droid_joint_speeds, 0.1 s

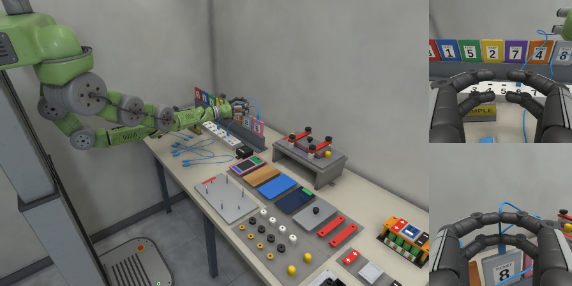R joints -27 50 -5 27 52 59 14, 808 -25 1014, 94 -32 8, -32 -95 -3, 0, tips 19 -8 130, 18 6 131, -18 7 131, -18 -8 131. L joints -8 -23 30 79 96 14 -13, 620 177 927, 99 7 -10, 7 -100 -3, 14, tips 18 15 131, 18 -15 131, -18 -15 131, -18 15 130. Torso joints 738. Base. Camera 28 -934 1557, 45 71 -54, 83 -56 -5

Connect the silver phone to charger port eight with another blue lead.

[0.00, 0.28, -0.25, -0.24, -0.18, 0.10, 0.24, 1.00, 0.000, 0.000, 0.000, 0.000, 0.000, 0.000, 0.000, 0.000, 0.000, 0.000, 0.000, 0.000, 0.01, 0.01, 0.01, -0.02, 0.01, -0.01, -0.01, 0.89, 0.000, 0.000, 0.000, 0.000, 0.000, 0.000, 0.000, 0.000, 0.000, 0.000, 0.000, 0.000, -0.001, 0.000, 0.000, 0.00]
